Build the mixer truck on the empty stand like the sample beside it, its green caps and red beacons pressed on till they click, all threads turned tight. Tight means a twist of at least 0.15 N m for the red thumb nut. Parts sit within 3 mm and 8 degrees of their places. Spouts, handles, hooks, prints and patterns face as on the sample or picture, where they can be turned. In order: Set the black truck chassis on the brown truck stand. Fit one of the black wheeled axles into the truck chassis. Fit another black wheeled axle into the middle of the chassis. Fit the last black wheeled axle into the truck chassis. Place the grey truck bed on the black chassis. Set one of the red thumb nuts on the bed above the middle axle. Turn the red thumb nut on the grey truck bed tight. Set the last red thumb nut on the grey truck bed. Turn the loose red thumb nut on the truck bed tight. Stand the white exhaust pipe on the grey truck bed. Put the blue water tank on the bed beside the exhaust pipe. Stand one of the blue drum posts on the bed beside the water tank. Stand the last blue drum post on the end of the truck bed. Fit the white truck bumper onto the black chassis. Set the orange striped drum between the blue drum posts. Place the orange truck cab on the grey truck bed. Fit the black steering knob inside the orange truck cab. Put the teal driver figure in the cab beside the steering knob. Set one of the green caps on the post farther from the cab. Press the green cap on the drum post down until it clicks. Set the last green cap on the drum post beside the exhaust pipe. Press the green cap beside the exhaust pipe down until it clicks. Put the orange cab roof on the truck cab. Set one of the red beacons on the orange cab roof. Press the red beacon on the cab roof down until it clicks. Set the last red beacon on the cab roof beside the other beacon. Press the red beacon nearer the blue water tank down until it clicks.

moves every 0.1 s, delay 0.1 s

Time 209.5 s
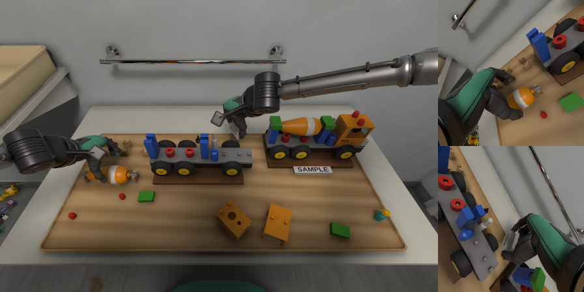C552 R515605347512599506462499592031t515515624i513578625m507545563r490543556l478542551e589522289 L420617325500600500500500400074t515498625i524409625m506408626r490459566l478461560e373538237 E500543

R523505475499529499500t501530493i505471493
R519511480499523499500t502529493i505472493
R511515489499514499500
R504514496
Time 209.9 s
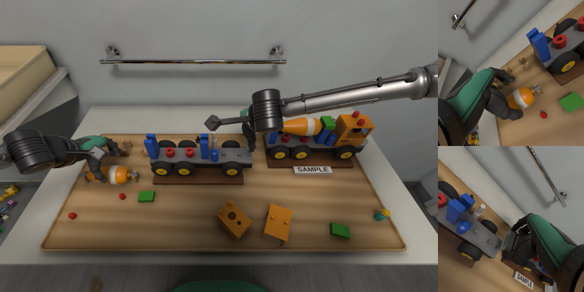C552 R523608338513599502497499600031t514515624i515578625m507545563r490543556l478542551e591524288 L420617326500600500500500400074t515498625i524409625m506408626r490459566l478461560e373538237 E500543

Rt502531492i503469491
R500502500t503532492
R500500500500501500500i503468491
Ri504469491
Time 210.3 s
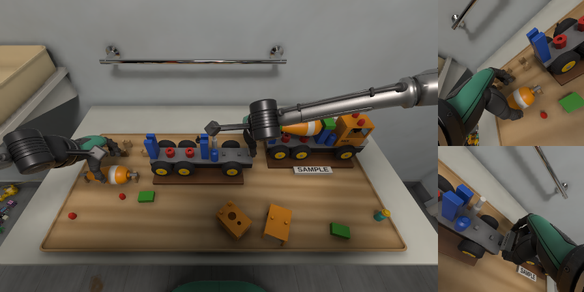C552 R524611338514599501499499600031t514515624i514578625m507545563r490543556l478542551e590525289 L420617325500600500500500400074t515498625i524409625m506408626r490459566l478461560e373538237 E500543

Rt503531492i504469492
Rt503530493i505471493
R499502499500499499500
R499504498t503529493i504472493
